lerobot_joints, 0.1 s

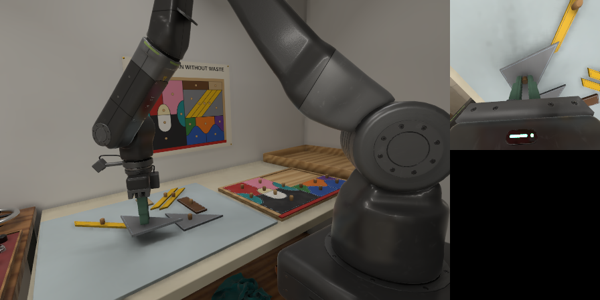R joints -40 49 89 0 42 -32, 485 269 862, 0 0 -100, 95 -31 0, 12. Torso joints 487. Base. Camera -90 387 1128, 83 -53 -18, -55 -84 -4
{"j1.pos": -39.7, "j2.pos": 49.2, "j3.pos": 88.6, "j4.pos": 0.0, "j5.pos": 42.2, "j6.pos": -32.0, "grip.pos": 11, "t1.pos": 487.1, "forward.pos": 0.0, "left.pos": 0.0, "turn_left.pos": 0.0}

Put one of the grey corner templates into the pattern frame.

{"j1.pos": -35.7, "j2.pos": 46.9, "j3.pos": 91.1, "j4.pos": 0.0, "j5.pos": 42.1, "j6.pos": -30.0, "grip.pos": 0, "t1.pos": 487.1, "forward.pos": 0.0, "left.pos": 0.0, "turn_left.pos": 0.0}
